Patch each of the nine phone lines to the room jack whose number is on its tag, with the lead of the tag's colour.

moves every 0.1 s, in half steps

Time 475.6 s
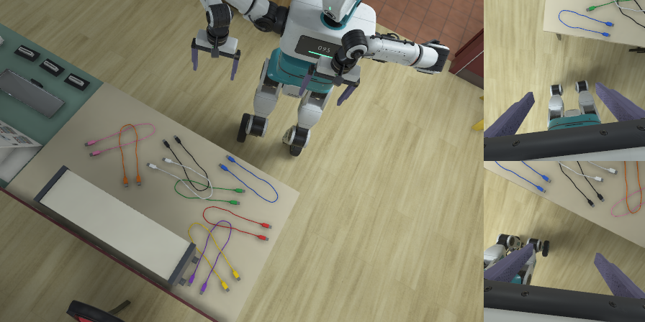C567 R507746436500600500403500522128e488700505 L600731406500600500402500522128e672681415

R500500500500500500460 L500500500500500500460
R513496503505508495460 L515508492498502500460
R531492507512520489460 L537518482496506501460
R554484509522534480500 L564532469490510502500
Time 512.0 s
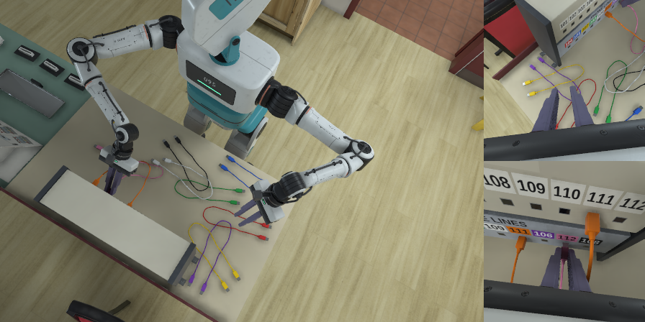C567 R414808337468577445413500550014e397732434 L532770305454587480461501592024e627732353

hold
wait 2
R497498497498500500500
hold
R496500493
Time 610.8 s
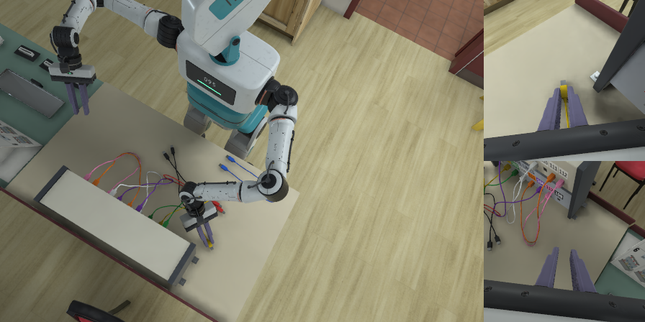C567 R390770399500587450400500501024e398732505 L510825292530579446413500451014e555736325

L491412504500506500500e518446499
L487392507500514498500e527436501
L483378506500522498500e532432504
L476374510500528500500e535432508
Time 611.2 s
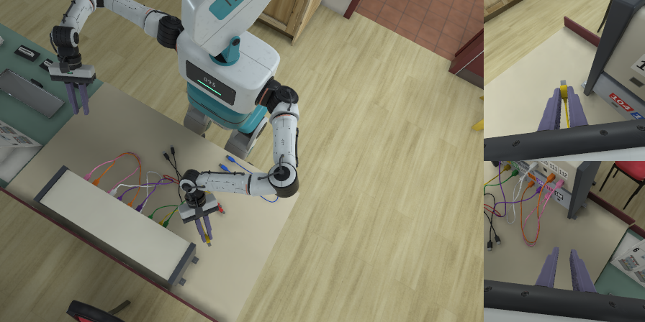C567 R390770399500587450400500501024e398732505 L507801294523579443407500463014e560723326

L461384524500534500500e521440511
L442396540500538498500e503446514
L423414555500542498500e481454515
L410432566500542500500e465462515
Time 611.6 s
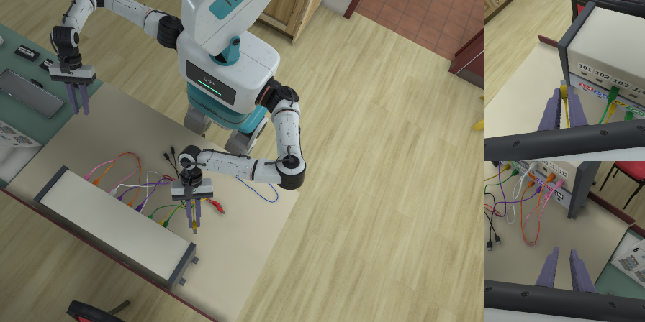C567 R390770399500587450400500501024e398732505 L493780304505579438400500492014e562711328

L402456577500544500500e450476515
L395474580500544500500e442482517
L393488583500542500500e435488519
L392492585500540502500e431492522
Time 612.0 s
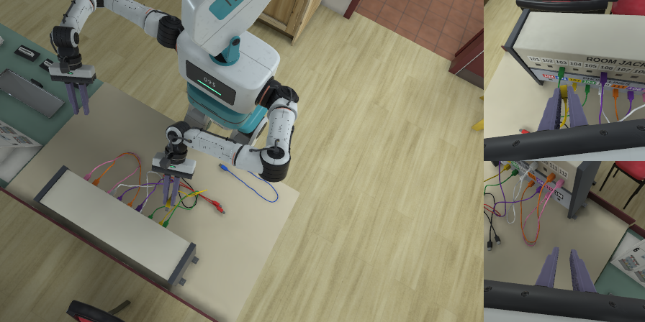C567 R390770399500587450400500501024e398732505 L470774321486578440403501524014e549706332

L393498583500538502500e430498524
L395502574500536502500e432508524
L406522536500530500500e448520515
L425540498500522502500
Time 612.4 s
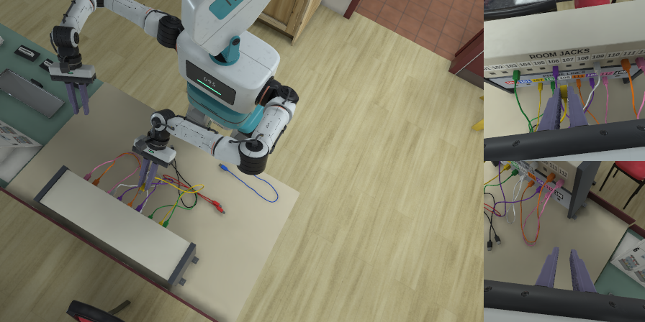C567 R390770400500587450400500501024e398732505 L448777333472579445411501546014e534707337

L452544473500512502500
L473536466
L490522478
L498508492
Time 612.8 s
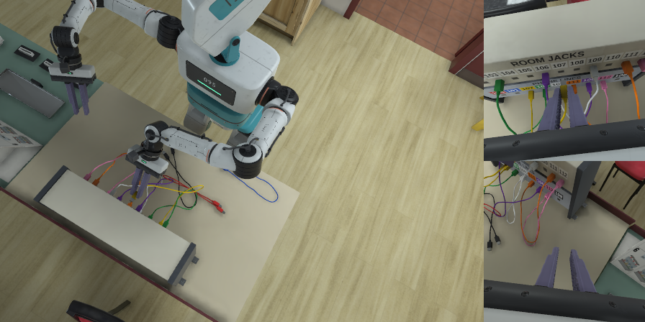C567 R390770399500587450400500501024e398732505 L443784328469578446413500550014e531713336

L501500498500500500500
hold
hold
L493500487
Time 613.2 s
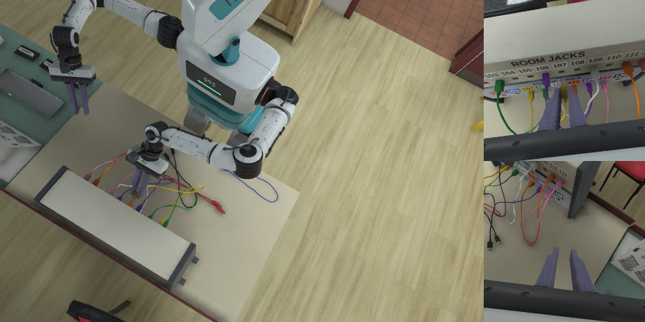C567 R390770399500587450400500501024e398732505 L443784328469579446413500550014e531713336

L487500474502500500500
L487500474
L489500480
L490498486
